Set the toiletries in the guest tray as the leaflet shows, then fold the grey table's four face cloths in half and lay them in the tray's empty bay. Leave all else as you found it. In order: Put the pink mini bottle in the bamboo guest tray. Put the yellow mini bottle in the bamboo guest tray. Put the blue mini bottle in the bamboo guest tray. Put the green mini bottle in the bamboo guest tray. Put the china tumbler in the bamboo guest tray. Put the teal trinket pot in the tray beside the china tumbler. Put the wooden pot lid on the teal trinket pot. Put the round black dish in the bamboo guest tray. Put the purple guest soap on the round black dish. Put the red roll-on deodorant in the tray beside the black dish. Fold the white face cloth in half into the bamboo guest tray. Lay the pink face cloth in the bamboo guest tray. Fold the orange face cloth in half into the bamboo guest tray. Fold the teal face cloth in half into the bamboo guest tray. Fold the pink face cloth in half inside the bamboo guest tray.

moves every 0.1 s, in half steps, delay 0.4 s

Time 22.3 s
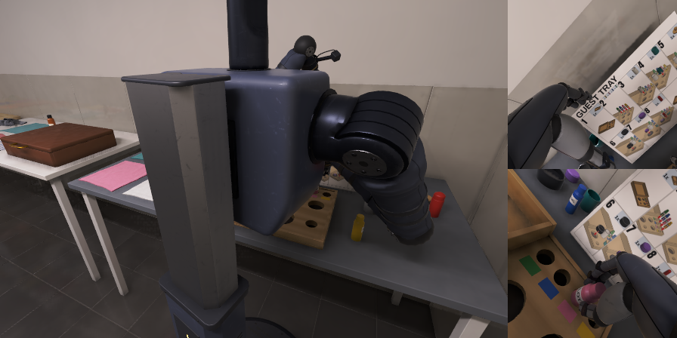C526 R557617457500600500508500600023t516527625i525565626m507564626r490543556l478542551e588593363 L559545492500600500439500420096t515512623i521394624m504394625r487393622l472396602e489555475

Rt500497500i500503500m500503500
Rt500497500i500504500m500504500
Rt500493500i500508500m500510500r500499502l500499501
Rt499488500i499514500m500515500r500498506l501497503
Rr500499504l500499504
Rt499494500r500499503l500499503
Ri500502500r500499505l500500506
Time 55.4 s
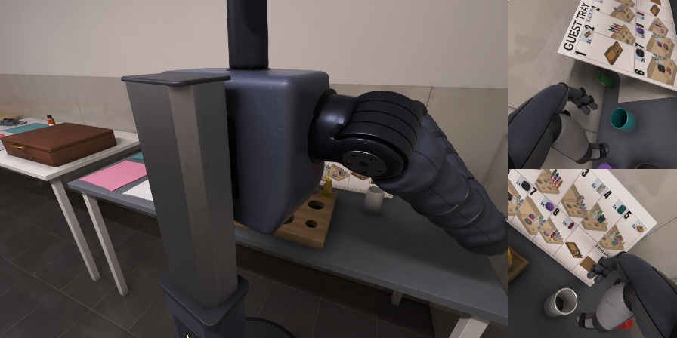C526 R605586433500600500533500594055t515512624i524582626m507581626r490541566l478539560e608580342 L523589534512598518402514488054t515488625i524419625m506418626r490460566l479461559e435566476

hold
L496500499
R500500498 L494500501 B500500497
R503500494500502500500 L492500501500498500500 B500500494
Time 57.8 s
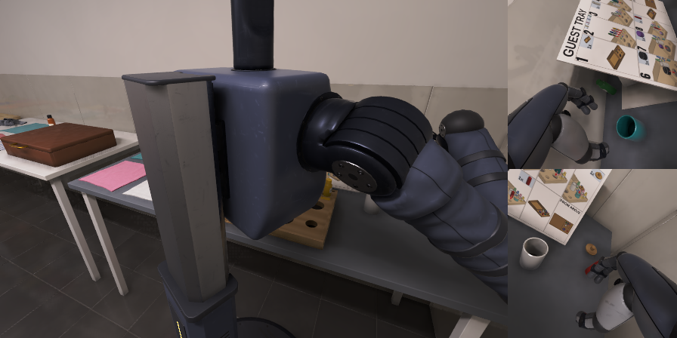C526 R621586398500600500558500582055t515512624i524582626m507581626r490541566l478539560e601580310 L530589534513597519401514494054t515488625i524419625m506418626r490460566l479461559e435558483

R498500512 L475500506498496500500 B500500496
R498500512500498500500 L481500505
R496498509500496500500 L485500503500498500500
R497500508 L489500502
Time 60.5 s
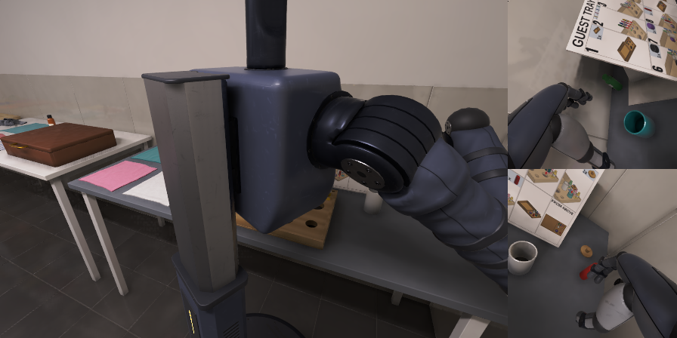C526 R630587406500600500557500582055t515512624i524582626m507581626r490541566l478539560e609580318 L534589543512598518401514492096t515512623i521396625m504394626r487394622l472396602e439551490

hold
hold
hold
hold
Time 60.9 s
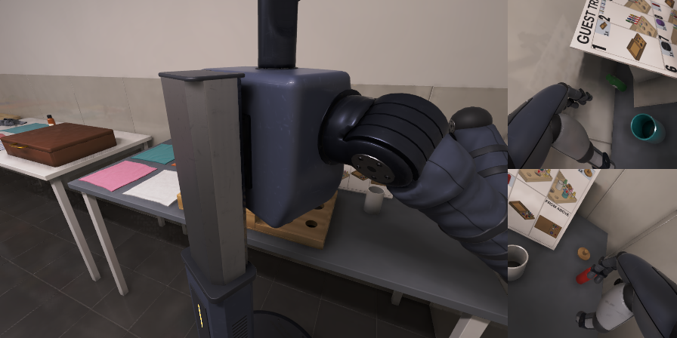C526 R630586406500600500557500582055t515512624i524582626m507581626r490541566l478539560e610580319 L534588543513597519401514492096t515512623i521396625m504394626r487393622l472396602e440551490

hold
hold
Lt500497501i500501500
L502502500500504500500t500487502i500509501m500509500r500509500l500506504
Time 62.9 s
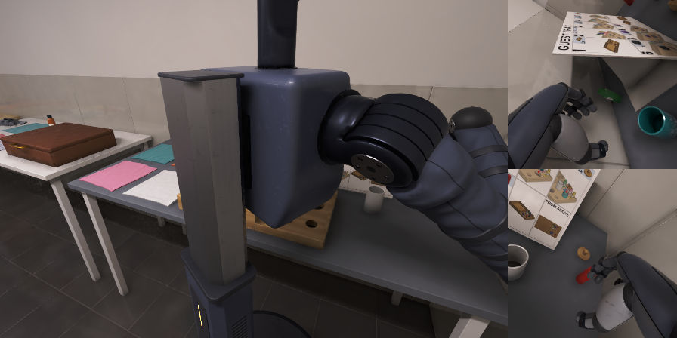C526 R631586407500600500557500582055t515512624i524582626m507581626r490541566l478539560e610580319 L539592547530593522410520540048t515484624i521422625m504421625r487420622l473418609e453562492

L511506506507524495500
L520510502507522495500
L531510498507520497500
L542512493504514499500
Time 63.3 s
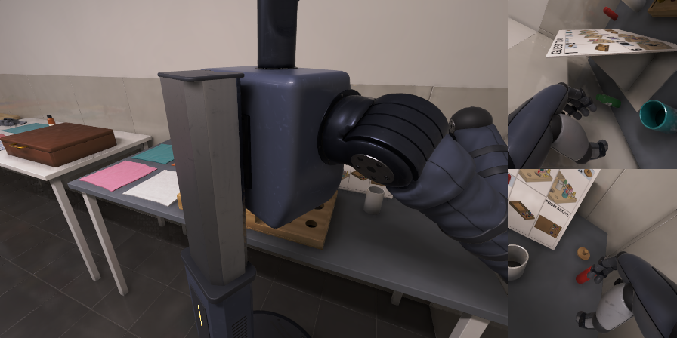C526 R631586407500600500557500582055t515512624i524582626m507581626r490541566l478539560e610580319 L541593549537591520420520557049t515485624i521421625m504421625r487420622l473418609e461563494

L547512488502508500500
L549510487
L547510486
L547512486
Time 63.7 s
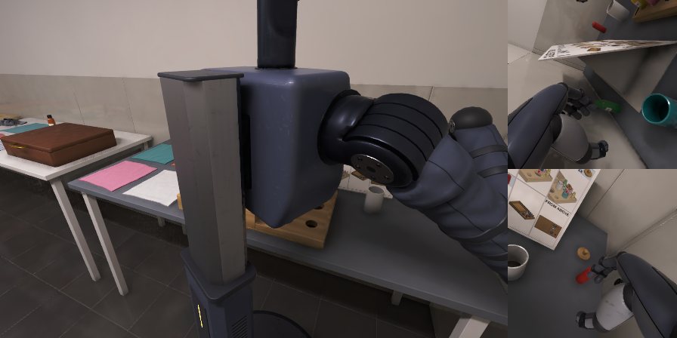C526 R631586407500600500557500582055t515512624i524582626m507581626r490541566l478539560e610580319 L547595549543588518431520570050t515486624i521421625m504421625r487420622l473418609e470563495

L547512486
L547510486
L547510486
L547510486
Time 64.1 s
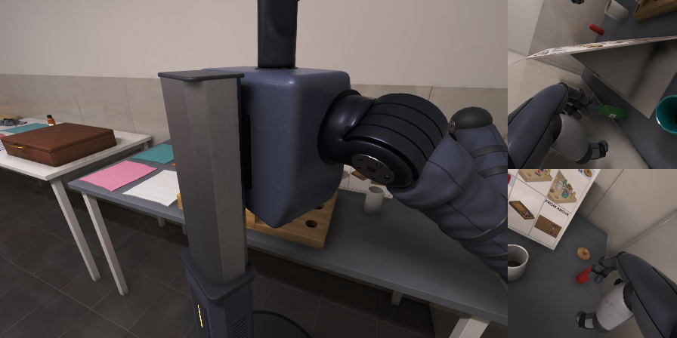C526 R631586406500600500557500582055t515512624i524582626m507581626r490541566l478539560e610580319 L557598546543589517432519571050t515486624i521421625m504421625r487420622l473418609e478565495

L547510486
L548510484
L545510486
L537508488
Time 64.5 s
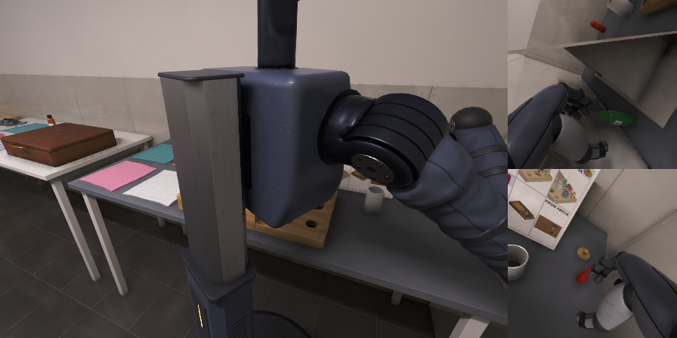C526 R631586407500600500557500582055t515512624i524582626m507581626r490541566l478539560e610580319 L567600543543589517432519571050t515486624i521421625m504421625r487420622l473418609e485566494

L524506492
L511502496
hold
L500500500
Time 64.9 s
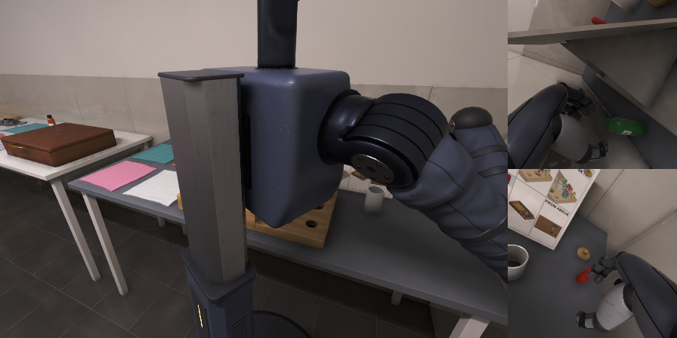C526 R631586407500600500557500582055t515512624i524582626m507581626r490541566l478539560e610580319 L577603540543589517432519571050t515486624i521421625m504421625r487420622l473418609e492566493

hold
L500500500
L500508500
L498516500
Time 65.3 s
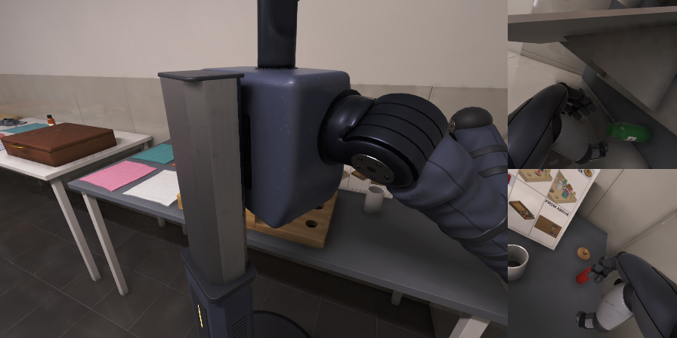C526 R631586407500600500557500582055t515512624i524582626m507581626r490541566l478539560e610580319 L579603540543588518432519571050t515486624i521421625m504421625r487420622l473418609e493566493

L498526500
L498532502
L500536500
L500536500
L500536500
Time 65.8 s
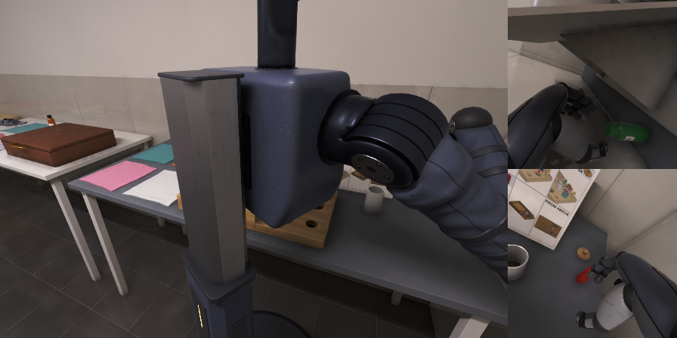C526 R631586406500600500557500582055t515512624i524582626m507581626r490541566l478539560e610580319 L579606540543588518432519571050t515486624i521421625m504421625r487420622l473418609e494567492

L498534500
L498528500
L498520500
hold
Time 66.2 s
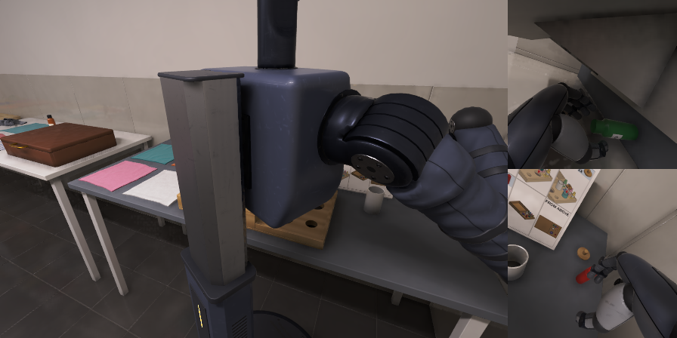C526 R631586406500600500557500582055t515512624i524582626m507581626r490541566l478539560e610580319 L579614540543588517432519571050t515486624i521421625m504421625r487420622l473418609e496568491

L500502500
hold
hold
Lt500495500i500505500m500505500r500505500l500505500
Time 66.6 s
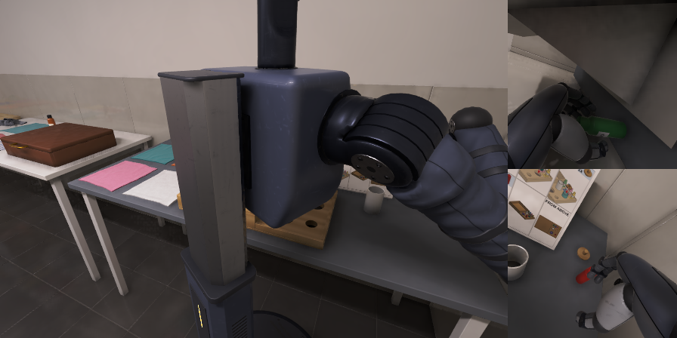C526 R631586407500600500557500582055t515512624i524582626m507581626r490541566l478539560e610580319 L579619540543588517432519571050t515486624i521421625m504421625r487420622l473418609e497569490

hold
Lt500495500i500505500m500505500r500505500l500505500
Lt500496500i500505500m500505500r500506500l500505500
Lt500496500i500505500m500505500r500506500l500505500
Li500505500m500505500r500506500l500505500
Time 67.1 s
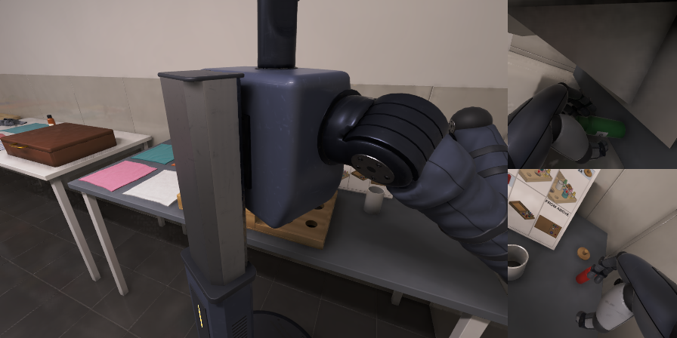C526 R631586407500600500557500582055t515512624i524582626m507581626r490541566l478539560e610580319 L579619540543588517432519571043t515483624i521424625m504424625r487423622l473422609e497569490

Lt500497500i500505500m500505500r500506500l500505500
Lt500497500i500505500m500505500r500506500l500505500
Lt500496500i500505500m500505500r500506500l500505500
Lt500496500i500505500m500505500r500506499l500505500
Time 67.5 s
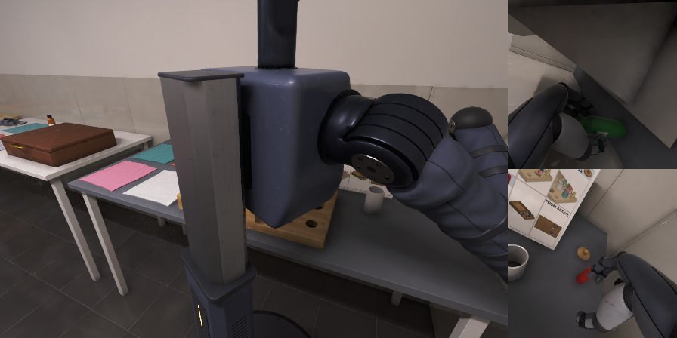C526 R631586407500600500557500582055t515512624i524582626m507581626r490541566l478539560e610580319 L579619540543588518432519571033t515478624i521430625m504430625r487430622l473428609e497569490

Lt500499500i500501500m500501500l500505500
Lt500493499i500503499m500501499
Lt501486497i500506498m500503498r500501500
Lt501482495i500508497m500504498
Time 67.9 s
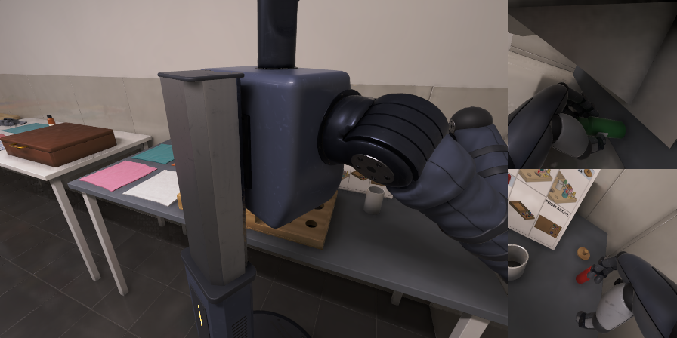C526 R631586406500600500557500582055t515512624i524582626m507581626r490541566l478539560e610580319 L579618540543588518432519571026t515476624i521435626m504435626r487437622l472434609e497569490

Lm500505498
L500500498t501483496i499511497m500507498r500502500l500502500
Lt501485496
hold
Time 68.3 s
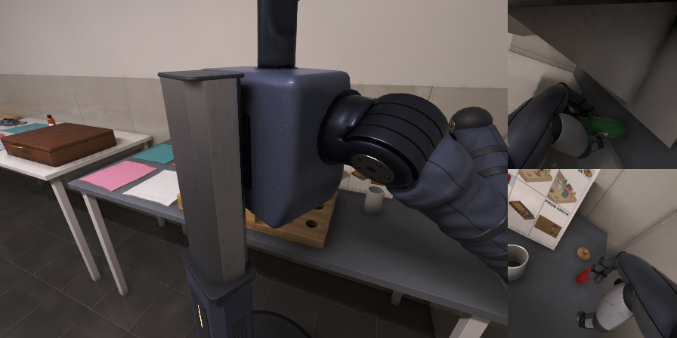C526 R631586407500600500557500582055t515512624i524582626m507581626r490541566l478539560e610580319 L579619540543589518432519571024t515474624i521435625m504434625r487440621l472437609e497569490

hold
L498490500
L498480500
L496472501e482492509
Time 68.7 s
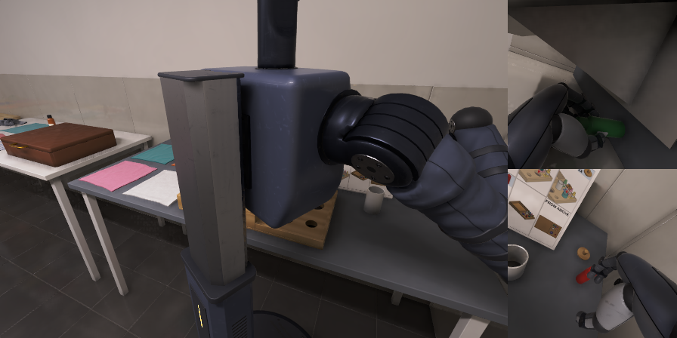C526 R631586406500600500557500582055t515512624i524582626m507581626r490541566l478539560e610580319 L579619540543588518432519571024t515474624i521435625m504435625r487441621l472439609e497569490

L491470502
L478474508
L468480510
L452488518
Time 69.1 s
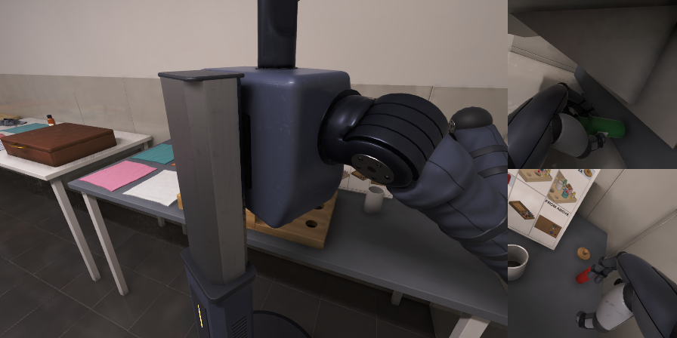C526 R631586407500600500557500582055t515512624i524582626m507581626r490541566l478539560e610580319 L579615540543588518432519571024t515474624i521435625m504435625r487441621l472439609e495569491

L441492522
L435496525
L435498525
L435496525
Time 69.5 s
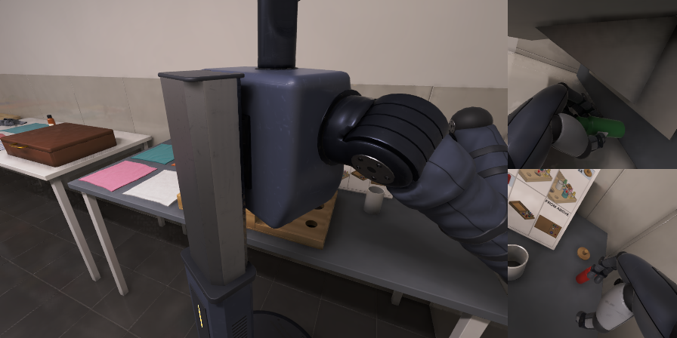C526 R631586406500600500557500582055t515512624i524582626m507581626r490541566l478539560e610580319 L572611542543588518432519571024t515474624i521435625m504435625r487441621l472439609e489568492

L435496523
L439496521
L446498519
L459498515
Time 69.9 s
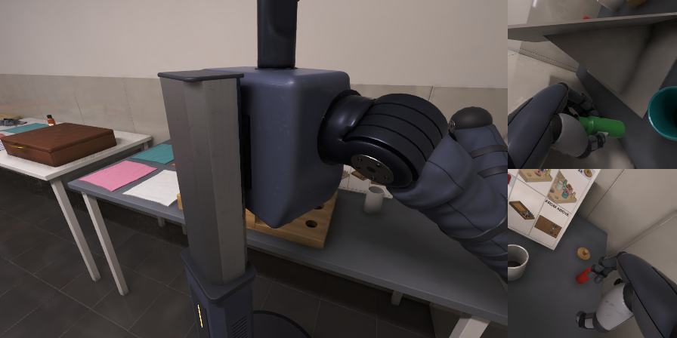C526 R631586407500600500557500582055t515512624i524582626m507581626r490541566l478539560e610580319 L556610548543588518432519571024t515474624i521435625m504435625r487441621l472439609e481567494

L474498511
L487500506500500500500
hold
hold
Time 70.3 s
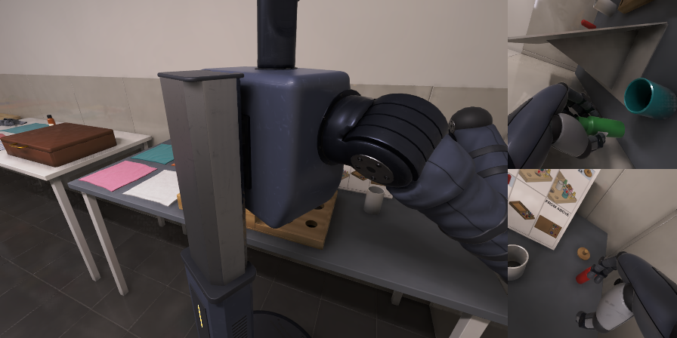C526 R631586407500600500557500582055t515512624i524582626m507581626r490541566l478539560e610580319 L547610551543588517432519571024t515474624i521435625m504435625r487441621l472439609e476566494

hold
R500496500 L502494500
R500484500e500484500 L502482500e498482502
R500468500e500468500 L500468498e496466501
R500454498e500456500 L498454498e496458499
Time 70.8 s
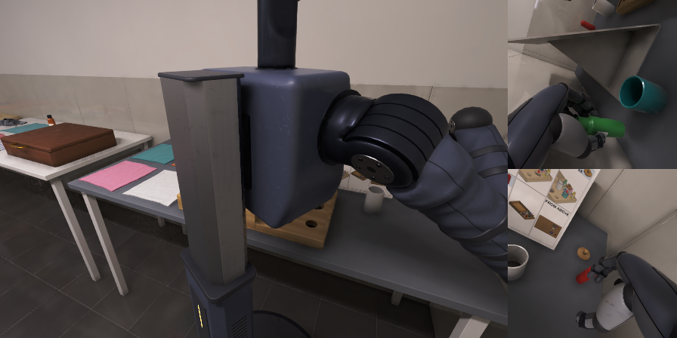C526 R631586407500600500557500582055t515512624i524582626m507581626r490541566l478539560e610580319 L545610552543588517432519571024t515474624i521435625m504435625r487441621l472439609e475565494

R498448498e502454502 L498448498e496456499
R498450500e502454502 L500450500e498456502
R500458500e500458500 L500458502e500458500
R500462500e500460500 L500460500e500460500
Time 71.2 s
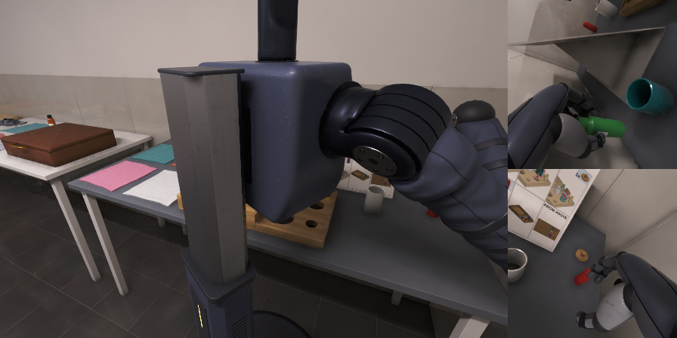C526 R631580407500600500557500582055t515512624i524582626m507581626r490541566l478539560e610574319 L545603552543588517432519571024t515474624i521435625m504435625r487441621l472439609e475559495

R500462500e500460500 L500460500e500460500
R500460498e500460500 L498458500t500484496e500460500
R500462498e498460500 L498462500e500460500
R500472500e495464495 L500474498e502462498
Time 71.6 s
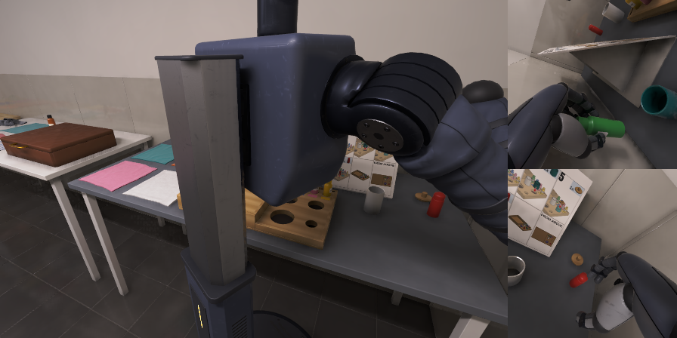C526 R631570407500600500557500582055t515512624i524582626m507581626r490541566l478539560e611565319 L545594552543588517432519571024t515474624i521435625m504435625r487441621l472439609e474550495

hold
L500498500
hold
hold
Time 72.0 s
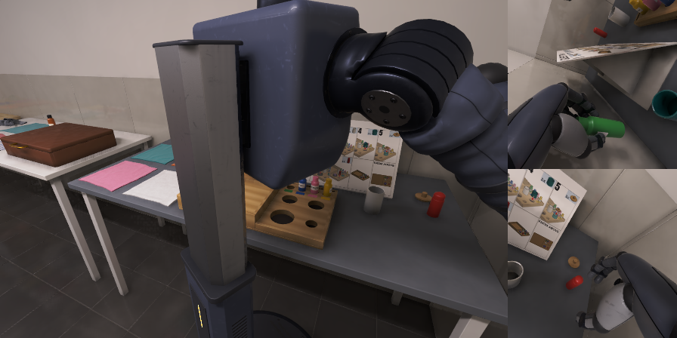C526 R631563407500600500557500582055t515512624i524582626m507581626r490541566l478539560e610557319 L545586552543588517432519571024t515474624i521435625m504435625r487441621l472439609e475542495

hold
L497498495500496500500
L492500490500492500500
L485502483500488500500
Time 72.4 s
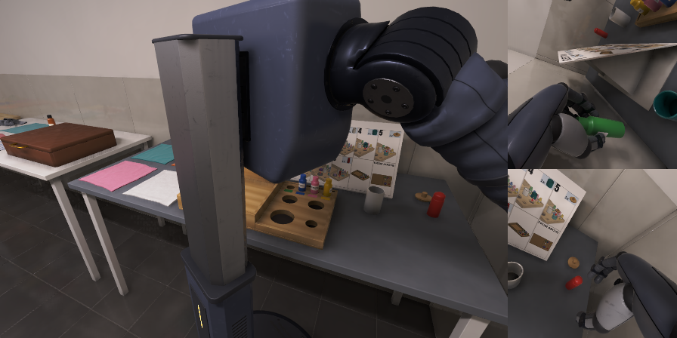C526 R631563407500600500557500582055t515512624i524582626m507581626r490541566l478539560e610556319 L545586552543588517432519571024t515474624i521435625m504435625r487441621l472439609e475541495

L480500476500482498500
L476502467500476498500
L471502460500470498500
L467502457500468498500
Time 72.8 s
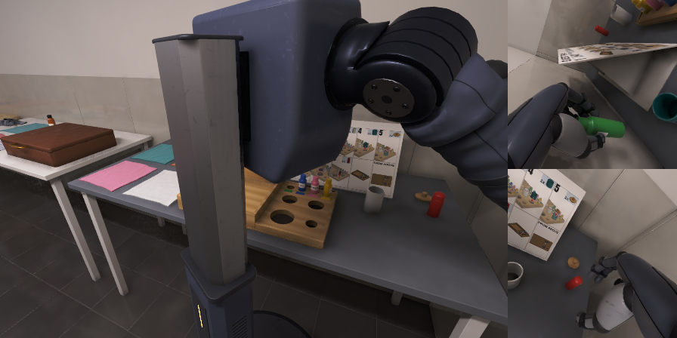C526 R631563407500600500557500582055t515512624i524582626m507581626r490541566l478539560e610556319 L543586550542589520429519567024t515474624i521435625m504435625r487441621l472439609e469543493

L467500455500466498500
L468502453500466500500
L468504453500466500500
L467504455500466500500
